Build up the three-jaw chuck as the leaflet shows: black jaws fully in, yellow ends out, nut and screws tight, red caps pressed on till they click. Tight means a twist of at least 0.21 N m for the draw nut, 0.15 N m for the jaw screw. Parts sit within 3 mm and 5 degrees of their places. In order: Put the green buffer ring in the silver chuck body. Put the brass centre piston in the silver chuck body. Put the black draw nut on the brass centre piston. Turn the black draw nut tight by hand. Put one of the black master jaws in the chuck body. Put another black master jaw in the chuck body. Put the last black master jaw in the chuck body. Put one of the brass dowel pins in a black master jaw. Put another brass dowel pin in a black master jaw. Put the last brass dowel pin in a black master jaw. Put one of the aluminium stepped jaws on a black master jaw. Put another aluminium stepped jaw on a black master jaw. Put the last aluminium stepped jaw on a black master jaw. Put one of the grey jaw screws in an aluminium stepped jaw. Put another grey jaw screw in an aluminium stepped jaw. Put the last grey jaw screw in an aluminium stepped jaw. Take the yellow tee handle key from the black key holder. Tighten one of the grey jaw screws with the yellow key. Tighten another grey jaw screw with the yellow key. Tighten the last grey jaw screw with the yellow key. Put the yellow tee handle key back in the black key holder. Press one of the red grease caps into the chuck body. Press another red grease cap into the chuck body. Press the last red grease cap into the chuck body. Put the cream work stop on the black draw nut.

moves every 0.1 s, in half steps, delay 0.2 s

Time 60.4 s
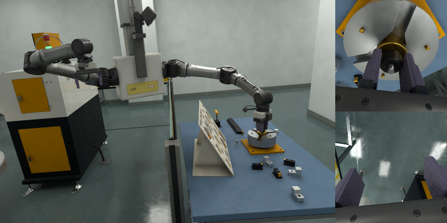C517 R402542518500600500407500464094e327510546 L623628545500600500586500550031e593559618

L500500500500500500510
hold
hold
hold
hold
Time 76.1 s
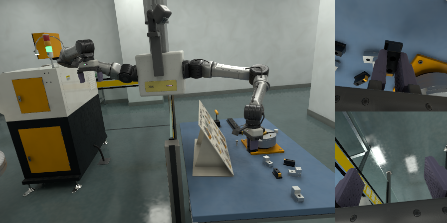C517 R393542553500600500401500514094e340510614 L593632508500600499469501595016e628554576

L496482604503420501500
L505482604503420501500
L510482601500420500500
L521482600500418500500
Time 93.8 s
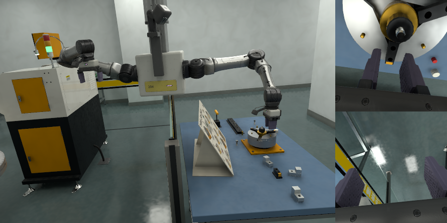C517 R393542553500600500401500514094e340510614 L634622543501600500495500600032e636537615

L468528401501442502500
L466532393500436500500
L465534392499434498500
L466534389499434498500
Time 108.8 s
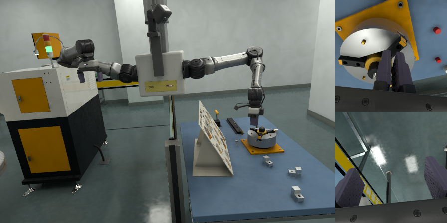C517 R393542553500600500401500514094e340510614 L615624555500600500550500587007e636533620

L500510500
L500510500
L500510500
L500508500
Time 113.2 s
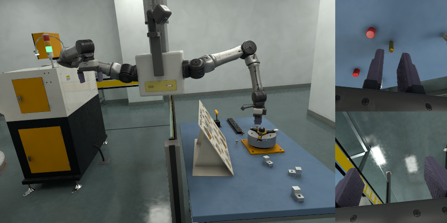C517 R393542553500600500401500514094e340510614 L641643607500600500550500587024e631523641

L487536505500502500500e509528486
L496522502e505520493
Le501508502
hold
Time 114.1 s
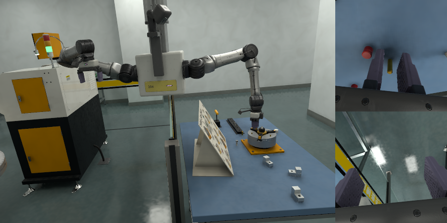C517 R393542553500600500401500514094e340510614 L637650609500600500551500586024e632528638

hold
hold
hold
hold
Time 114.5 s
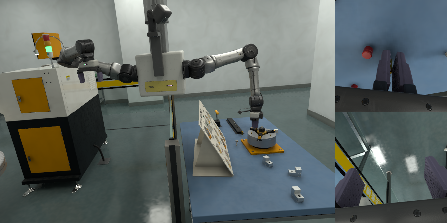C517 R393542553500600500401500514094e340510614 L637650609500600500551500586007e632528638

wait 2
L500472500
L501442497500498500500
L502416490500490500500e474442536
L499408476500478500500e471444543
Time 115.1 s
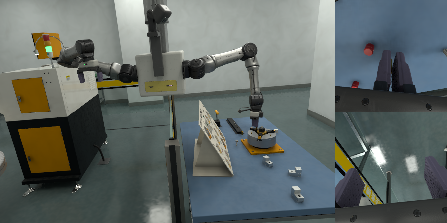C517 R393541553500600500401500514094e340510614 L637644608500600500550500587007e631523641

L494426451500456500500
L494454429500436500500
L494476412498424501500
L493482411498420501500
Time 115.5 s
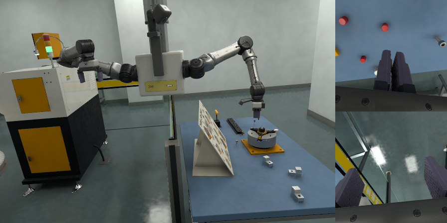C517 R393542553500600500401500514094e340510614 L637630601501600500529499596007e627516646

L492486412500420500500e519532467
L493486411500420500500
L493486411500420500500
L494486412500420500500
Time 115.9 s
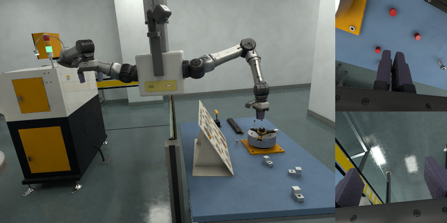C517 R393542553500600500401500514094e340510614 L635626580500600500464500593007e631522638

L494488412500420500500
L493486411498418501500
L493486411498418501500e512534451
L495486414500422500500e510536447
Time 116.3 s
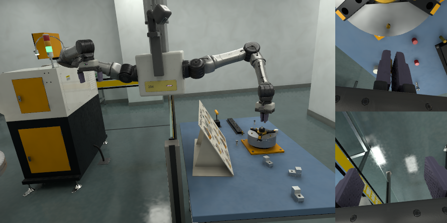C517 R393542553500600500401500514094e340510614 L634623561500600500418500557007e634528627

L494488424500430500500e508534451
L493492436500442500500
L496510459500462500500
L498524479500480500500
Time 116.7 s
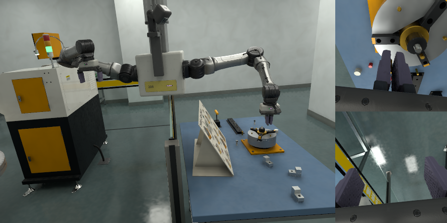C517 R393541553500600500401500514094e340510614 L632621547500600500401500514007e636533619

L501520493499492498500
hold
L501502502500500500500
L500500500
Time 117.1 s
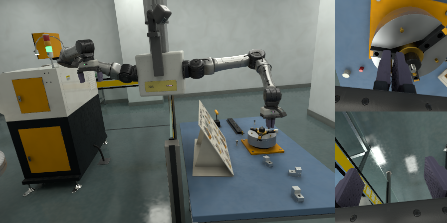C517 R393542553500600500401500514094e340510614 L632624542500600500400500500007e636536613

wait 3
L500502500
L500506500
L498510501
L498510501
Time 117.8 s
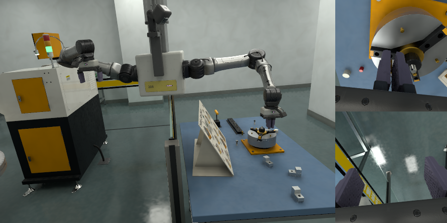C517 R393542553500600500401500514094e340510614 L632624542500600500400500500007e636537612

L500510500
L502508499
L500506500
L500506500
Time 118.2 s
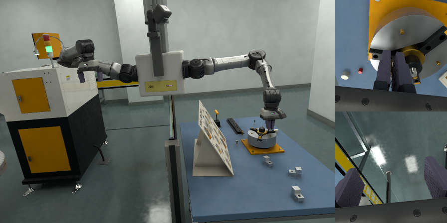C517 R393542553500600500401500514094e340510614 L632626542500600500400500500007e636537612

L500506500
L500508500
L500510500
L500512500
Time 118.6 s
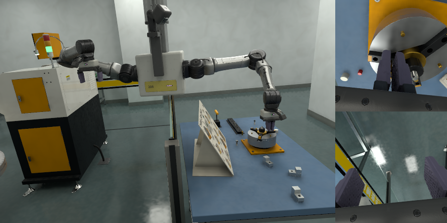C517 R393542553500600500401500514094e340510614 L632627542500600500400500500007e636537611

L500512500
L498510501
L498506501
hold
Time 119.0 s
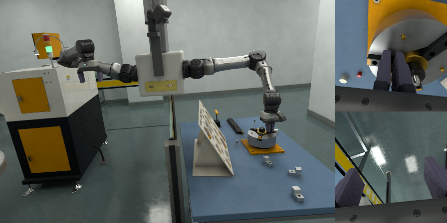C517 R393542553500600500401500514094e340510614 L632630542500600500400500500007e636538610

hold
L499500498500500500510
L499500498500500500508
hold
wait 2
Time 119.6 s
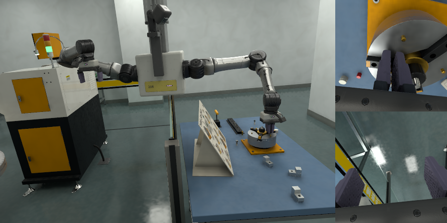C517 R393542553500600500401500514094e340510614 L632631542500600500400500500008e636538609

hold
L501474502500500500509
L499448503
L495438516
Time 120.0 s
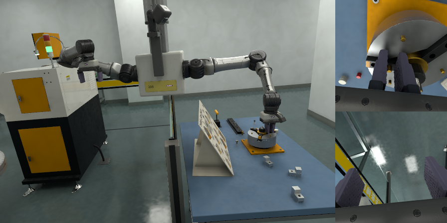C517 R393542553500600500401500514094e340510614 L632631542500600500400500500015e636538609

L487446532
L475472552
L467502570e494476553
L458522588
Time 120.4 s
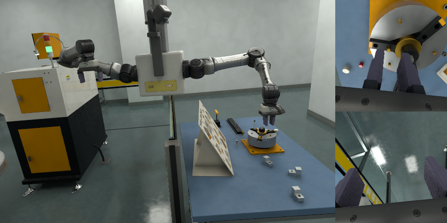C517 R393542553500600500401500514094e340510614 L630618547500600500400500500024e636532619

L453530600
L450532606
L449532604e487474543
L452532598e488482542
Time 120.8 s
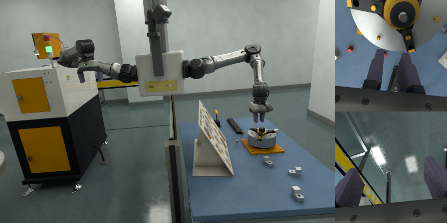C517 R393542553500600500401500514094e340510614 L622622563500600500400500500024e634527628

L458534588
L468546569
L478560548
L486564525
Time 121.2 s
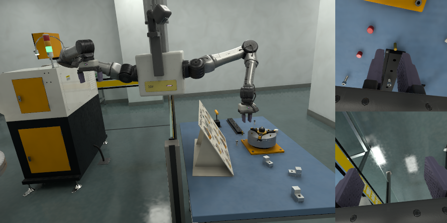C517 R393542553500600500401500514094e340510614 L612629584500600500400500500024e632523636

L496554509
L500532500
hold
hold
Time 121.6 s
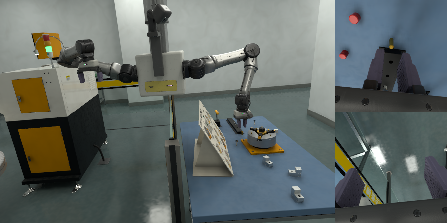C517 R393541553500600500401500514094e340510614 L609643591500600500400500500024e634530630

hold
L500514487
L500528475e508530473
L500534475
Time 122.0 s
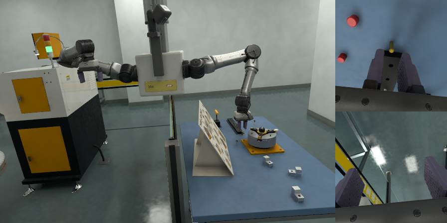C517 R393542553500600500401500514094e340510614 L609644590500600500400500500024e635531629

L501534488
L501522497
hold
hold
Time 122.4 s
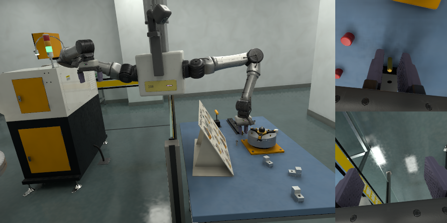C517 R393542553500600500401500514094e340510614 L609650586500600500400500500024e636536624

L500500500
hold
L500500500500500500476
hold
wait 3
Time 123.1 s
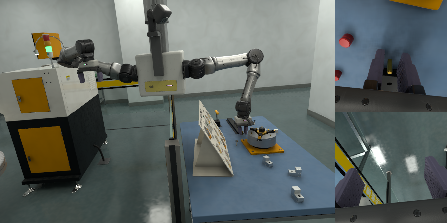C517 R393542553500600500401500514094e340510614 L609650586500600500400500500014e636536623

hold
hold
hold
L500472500
L501442497
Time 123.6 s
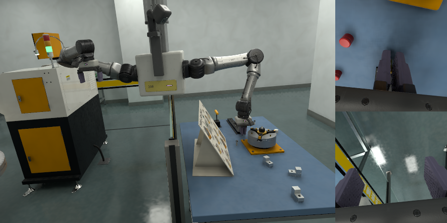C517 R393542553500600500401500514094e340510614 L609650586500600500400500500007e636536623

L502418490
L504408473e485454549
L509416448e490474528
L513432423e499496498
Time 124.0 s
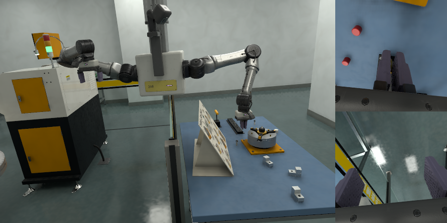C517 R393542553500600500401500514094e340510614 L609637585500600500400500500007e634530629

L516446399e508516468
L517454387e513528452
L518458384e513532439
L519460386e511534435
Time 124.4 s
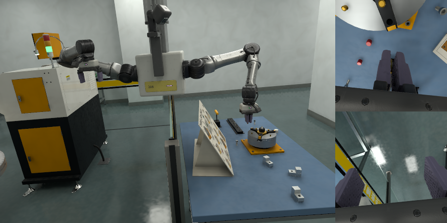C517 R393541553500600500401500514094e340510614 L613622564500600501400500500007e635529628

L517464396e507536437
L516472406
L513498425
L509526443
